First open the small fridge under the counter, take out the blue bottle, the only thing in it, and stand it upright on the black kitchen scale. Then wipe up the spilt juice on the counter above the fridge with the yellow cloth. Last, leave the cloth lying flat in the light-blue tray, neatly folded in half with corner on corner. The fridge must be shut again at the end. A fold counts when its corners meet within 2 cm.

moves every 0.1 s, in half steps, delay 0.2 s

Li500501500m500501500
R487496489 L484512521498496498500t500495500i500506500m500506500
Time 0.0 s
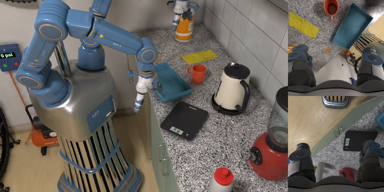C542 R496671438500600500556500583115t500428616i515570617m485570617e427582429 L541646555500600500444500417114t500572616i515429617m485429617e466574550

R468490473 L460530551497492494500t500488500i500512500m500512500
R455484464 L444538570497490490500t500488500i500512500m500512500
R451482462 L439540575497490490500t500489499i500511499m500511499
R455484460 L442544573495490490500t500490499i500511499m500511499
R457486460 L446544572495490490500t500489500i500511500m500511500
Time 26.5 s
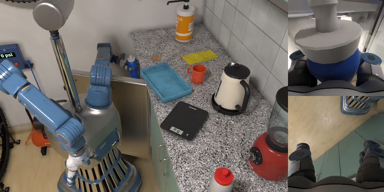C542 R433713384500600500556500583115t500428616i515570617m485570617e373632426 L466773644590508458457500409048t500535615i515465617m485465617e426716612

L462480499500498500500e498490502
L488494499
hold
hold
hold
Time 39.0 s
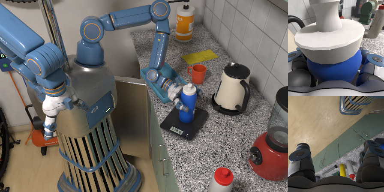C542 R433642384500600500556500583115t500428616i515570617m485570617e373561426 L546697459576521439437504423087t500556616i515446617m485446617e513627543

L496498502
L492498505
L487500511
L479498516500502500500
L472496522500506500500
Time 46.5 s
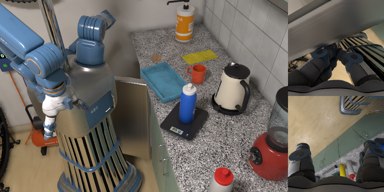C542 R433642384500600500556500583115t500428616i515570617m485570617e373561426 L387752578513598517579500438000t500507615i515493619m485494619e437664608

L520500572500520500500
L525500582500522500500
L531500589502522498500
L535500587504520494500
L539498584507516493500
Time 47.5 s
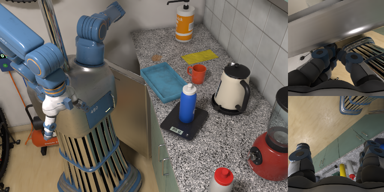C542 R433642384500600500556500583115t500428616i515570617m485570617e373561426 L406752621527595517554500416000t500507615i514494619m485494619e452652608

L559500567507516491500
L563498566507514491500e516502495
L567498564505514490500
L571500560505514490500
L574500556505514488500
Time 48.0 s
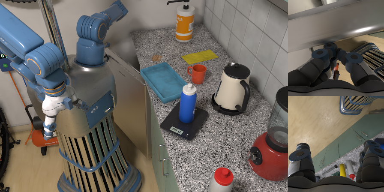C542 R433642384500600500556500583115t500428616i515570617m485570617e373561426 L424752640538591517541500409000t500507615i514493619m485494619e456651607

L574500554505514488500
L570500546505514490500
L567500540505512490500
L560500531503510492500
L554500527503510492500
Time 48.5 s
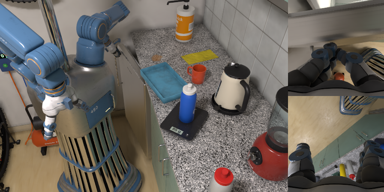C542 R433642384500600500556500583115t500428616i515570617m485570617e373561426 L444752653549586515528500404000t500507615i515493619m485494619e458652607

L546500522502508494500e510516495
L541500517502506494500e508510495
L533500513500504496500e502506498
L523500510500504496500
L512500503
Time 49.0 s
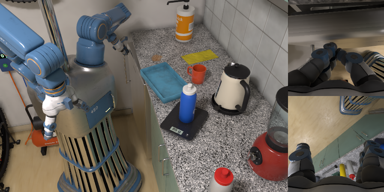C542 R433642384500600500556500583115t500428616i515570617m485570617e373561426 L456752658554583512522500402000t500507615i515493619m485494619e459654606

hold
hold
hold
L489474493499504506500t500501501i500499501m500498501
L479448486499508512500t500512502i500489502m500489502
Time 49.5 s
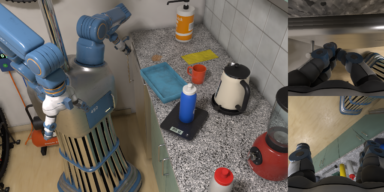C542 R433642384500600500556500583115t500428616i515570617m485570617e373561426 L458752659555583511520500402000t500507615i515493619m485494619e459655606

L486428481497510516500t500523502i500481500m500481500
L496418474496512520500t500523500i500476498m500476498
L510410471496512524500e565420471
L521406470496514526500t500512499e570420460
L537412465498518526500i500491499m500491499e571418448
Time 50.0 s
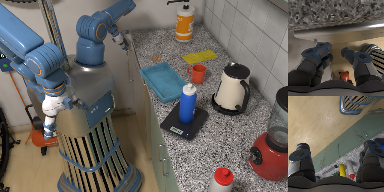C542 R433642384500600500556500583115t500428616i515570617m485570617e373561426 L456733653542591505511501401029t500527617i516476618m485476618e471636602

L552422458500522524500t500504500e569426440
L566440453500524520500e568442433
L580458453502526518500
L588470453503528516500
L590476453503530514500
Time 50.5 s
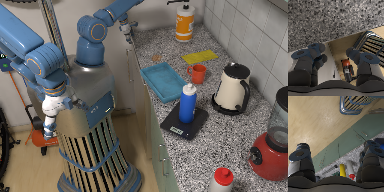C542 R433642384500600500556500583115t500428616i515570617m485570617e373561426 L472714641522597500490502401044t500534616i516467617m485468617e489617584

L590480453505530512500
L590482453505530510500e542482427
L590484453503530510500e540492429
L592486456503528510500
L592490458503528510500
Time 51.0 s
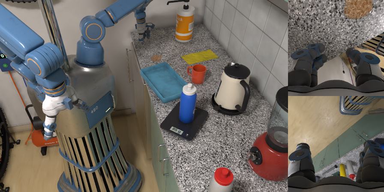C542 R433642384500600500556500583115t500428616i515570617m485570617e373562426 L497708627511599500461504408044t500534616i516467617m485467617e501611564

L590494459503530508500
L592500462503530506500e524514452
L591504464501530506500e524526458
L591506466502530504500e519526467
L589510467502530502500e514524475
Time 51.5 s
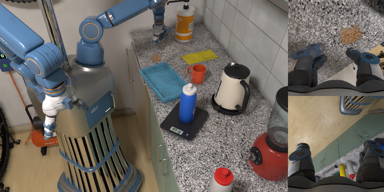C542 R433642384500600500556500583115t500428616i515570617m485570617e373561426 L522707616503600501437502423044t500534616i516467617m485467617e508613550

L589514469500530500500e513532483
L589518471500530500500
L589520471500530500500
L589520473500528500500
L586520475500528498500
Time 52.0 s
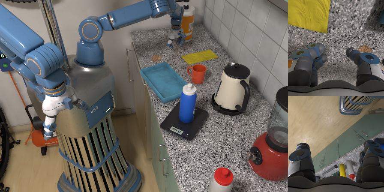C542 R433642384500600500556500583115t500428616i515570617m485570617e373561426 L547711606501600501417502445044t500534616i516467617m485467617e511623546

L584520475500528498500
L568514480500524500500
L549510486500516498500
L527504492500508498500
hold
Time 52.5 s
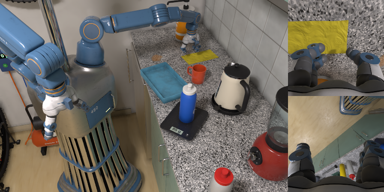C542 R433642384500600500556500583115t500428616i515570617m485570617e373561426 L566716600501600501407501464044t500534616i516467617m485467617e512634550

hold
hold
L500502500
L498520500
L498538500
